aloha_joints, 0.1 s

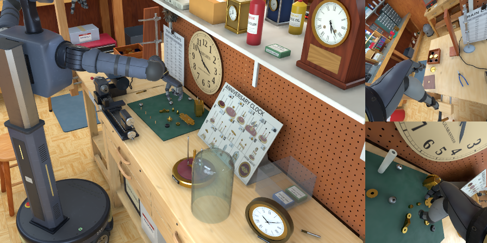R joints 71 68 -91 101 46 -93 98, 471 -478 86, -23 -10 -97, 44 -90 -2, 22, tips 15 21 124, 15 73 125, 7 43 74, -10 40 66, -21 39 60. L joints 109 43 -72 102 78 -98 56, 540 175 456, 0 0 -100, -100 0 0, 96, tips 15 12 123, 21 -106 124, 4 -106 125, -13 -107 122, -28 -104 102. Torso joints 719. Base. Camera -1114 -1381 1111, 74 40 -54, 48 -88 0
[1.896, 0.745, -1.249, 1.777, 1.360, -1.714, 0.979, 1.00, 0.015, 0.012, 0.123, 0.021, -0.106, 0.124, 0.004, -0.106, 0.125, -0.013, -0.107, 0.122, -0.028, -0.104, 0.102, 1.236, 1.190, -1.581, 1.767, 0.795, -1.626, 1.707, 0.23, 0.015, 0.021, 0.124, 0.015, 0.073, 0.125, 0.007, 0.043, 0.074, -0.010, 0.040, 0.066, -0.021, 0.039, 0.060, 0.719, 0.000, 0.000, 0.000]

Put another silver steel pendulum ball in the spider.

[1.899, 0.743, -1.248, 1.773, 1.363, -1.716, 0.977, 1.00, 0.015, 0.012, 0.123, 0.021, -0.106, 0.124, 0.004, -0.106, 0.125, -0.013, -0.107, 0.122, -0.028, -0.104, 0.102, 1.286, 1.079, -1.627, 1.713, 0.780, -1.592, 1.691, 0.24, 0.015, 0.021, 0.124, 0.015, 0.073, 0.125, 0.007, 0.043, 0.074, -0.010, 0.040, 0.066, -0.021, 0.039, 0.059, 0.717, 0.000, 0.000, 0.000]
